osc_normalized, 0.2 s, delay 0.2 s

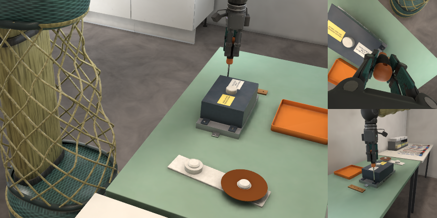R 738 94 1012, 0 0 -100, -37 93 0, 31. Camera 1088 -1362 1701, -32 78 -54, 92 40 3

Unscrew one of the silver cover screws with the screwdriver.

[-0.003, -0.003, 0.000, 0.000, -0.003, -0.606, 0.62]
